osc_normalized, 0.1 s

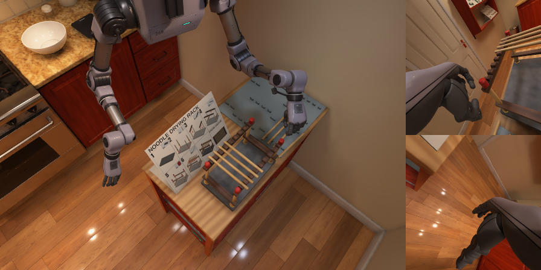R 299 -495 45, -40 -46 -79, 91 -8 -41, 96, tips 15 -12 123, 26 105 124, 5 106 125, -16 106 122, -40 102 103. L 595 271 248, 15 -11 -98, -90 39 -19, 12, tips 16 -27 109, 23 -65 110, 5 -43 74, -11 -40 66, -27 -38 60. Base. Camera 933 -335 1204, -44 25 -86, 48 88 0

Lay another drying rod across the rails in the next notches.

[0.000, 0.000, 0.000, 0.000, 0.000, 0.000, -1.00, 0.000, 0.000, 0.000, 0.000, 0.000, 0.000, 0.000, 0.000, 0.000, 0.000, 0.000, 0.000, 0.000, 0.000, 0.000, 0.001, 0.099, -0.057, 0.010, 0.018, 0.100, 0.73, 0.001, 0.009, 0.006, 0.006, -0.014, 0.011, 0.000, -0.006, 0.012, 0.000, 0.000, 0.013, 0.000, 0.006, 0.006, 0.000, 0.000, 0.000]
